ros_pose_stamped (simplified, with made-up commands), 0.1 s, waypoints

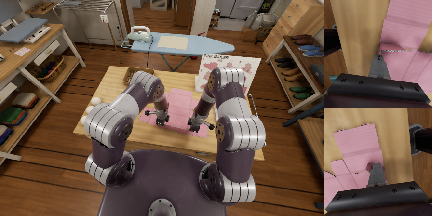R 371 -147 58, 0 0 -100, -99 16 0, 0. L 385 60 59, 0 0 -100, 99 -15 0, 2. Base. Camera 11 8 849, 54 7 -84, 13 -99 0
right_pose: {position: {x: 0.3714, y: -0.1468, z: 0.0580}, orientation: {x: -0.649, y: 0.761, z: 0.001, w: 0.001}}
right_gripper: {position: 0.0000}
left_pose: {position: {x: 0.3854, y: 0.0602, z: 0.0588}, orientation: {x: -0.760, y: -0.650, z: -0.002, w: 0.001}}
left_gripper: {position: 0.0022}
base: {forward: 0.0000, left: 0.0000, turn_left: 0.000}

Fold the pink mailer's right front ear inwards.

right_pose: {position: {x: 0.3945, y: -0.0933, z: 0.0580}, orientation: {x: -0.657, y: 0.754, z: -0.009, w: 0.026}}
left_pose: {position: {x: 0.3821, y: 0.0610, z: 0.0550}, orientation: {x: -0.766, y: -0.643, z: 0.002, w: 0.001}}
left_gripper: {position: 0.0002}
base: {forward: 0.0008, left: -0.0005, turn_left: 0.001}
